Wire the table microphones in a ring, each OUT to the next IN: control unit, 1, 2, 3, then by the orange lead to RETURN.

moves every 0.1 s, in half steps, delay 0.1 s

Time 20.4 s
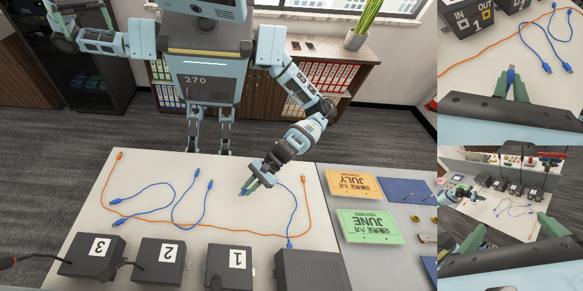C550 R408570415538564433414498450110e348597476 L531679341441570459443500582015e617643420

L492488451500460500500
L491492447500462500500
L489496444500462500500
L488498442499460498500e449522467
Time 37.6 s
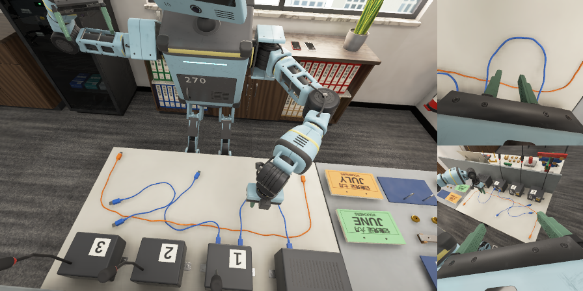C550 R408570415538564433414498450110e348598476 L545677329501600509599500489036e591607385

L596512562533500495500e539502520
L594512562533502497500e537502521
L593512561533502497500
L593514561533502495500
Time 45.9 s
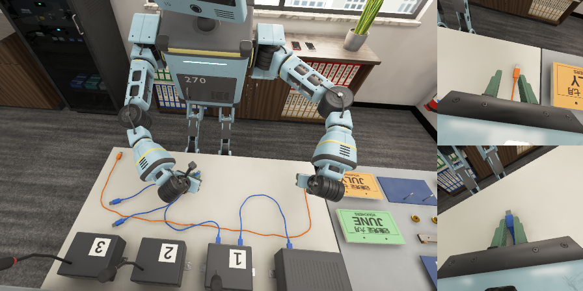C550 R483696370531568566591500458015e426637396 L596684362509577564599500487036e609613397

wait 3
R498486496500506500500
R499472492500512500500
R496470486500524500500
R497474482500534500500
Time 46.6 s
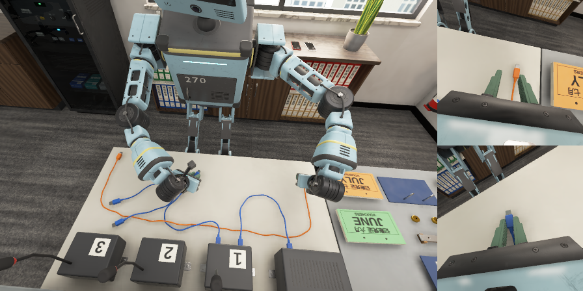C550 R483693370534568565589500454015e423637396 L596684362509577564599500487036e609613397

R495474478499538498500
R495472478499538498500
R494474476502540499500
R495476474502540499500
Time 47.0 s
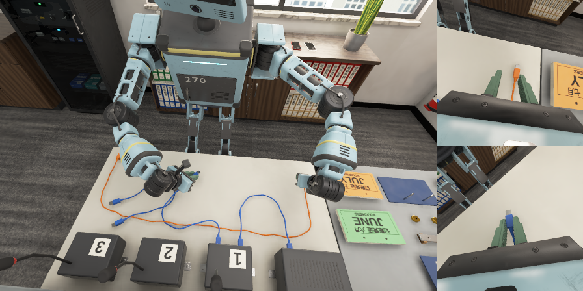C550 R482687365550569553574500432015e412637398 L596684362509577564599500487036e609613397

R495476472500538500500
R494476470500538500500
R493480468500540500500e458490513
R492482466500540500500
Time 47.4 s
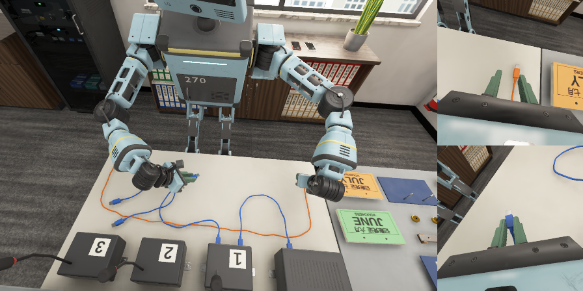C550 R481682359563568537551500414015e402636401 L596684362509577564599500487036e609613397

R493484468499538498500
R495490472499538498500
R494494476500540500500
R494492476500540500500
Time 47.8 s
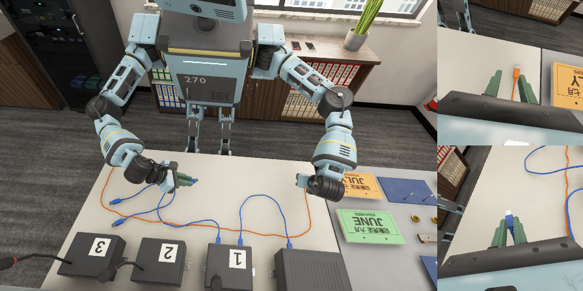C550 R480679353571568517524500403015e395635405 L596684362509577564599500487036e609613397

R494494474500538500500
R495496472500538500500
R494498470500538500500
R494498470500538500500
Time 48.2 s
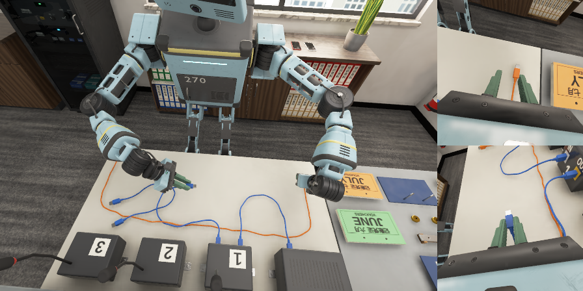C550 R479678347573568496494500400015e389635408 L596684362509577564599500487036e609613397

R493498468500540500500
R493498468500540500500
R492498466500540500500
R491500465500538500500
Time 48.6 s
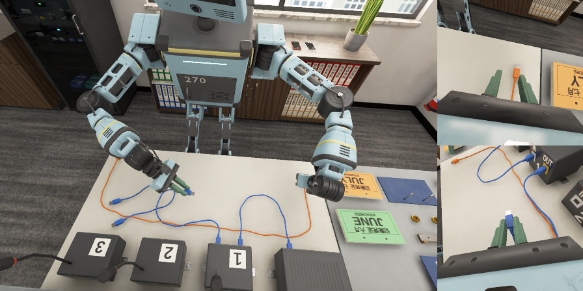C550 R477677340569568475466500406015e386633409 L596684362509577564599500487036e609613397

R494500466500538500500
R494500466500540500500
R494500466500540500500
R492502466500540500500
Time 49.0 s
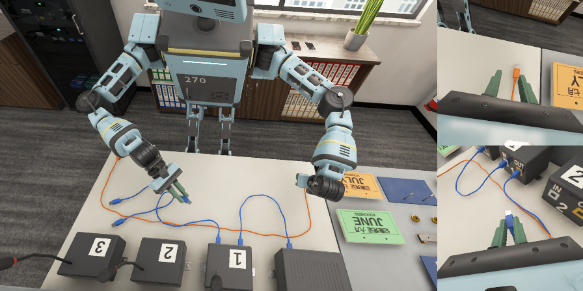C550 R476677333559568456440500420015e387632408 L596684362509577564599500487036e609613397

R493502468500540500500
R493502473500540500500
R494502476500540500500
R494504476500540500500
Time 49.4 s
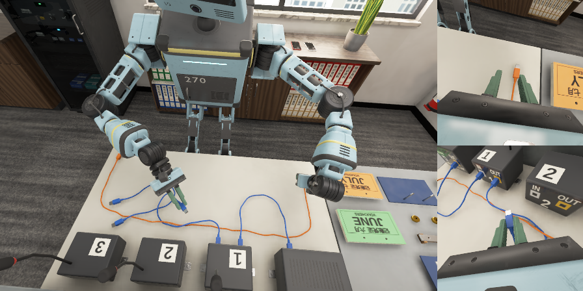C550 R474677326544568441420500440015e391637407 L596684362509577564599500487036e609613397

R495506474500540500500e537518489
R496510471500540500500e542514487
R496516469500540500500
R494520466500540500500
